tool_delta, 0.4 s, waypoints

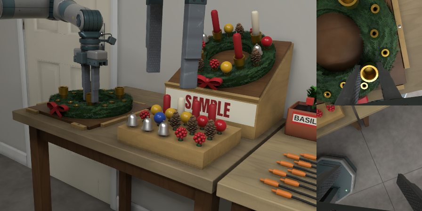R 21 90 537, 0 100 0, 39 0 -92, 128. L -223 284 1106, 0 100 0, 74 0 -67, 35. Base. Camera 358, 1 26 96, 100 -4 0

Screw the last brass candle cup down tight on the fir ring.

R500500500500500500500 L499500500500500552490 B500500500
